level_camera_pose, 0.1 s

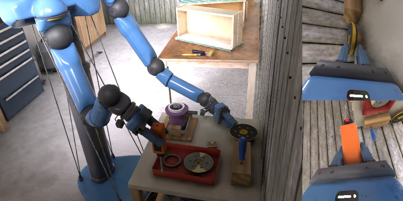R -35 626 796, 70 69 -21, 29 0 96, 46. L 295 878 1156, 46 17 -87, -8 98 15, 28. Base. Camera 1720, -6 51 86, 99 11 0
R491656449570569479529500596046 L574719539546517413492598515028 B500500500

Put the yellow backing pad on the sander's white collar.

R491656449570568479529500596036 L575720537546518413492598516000
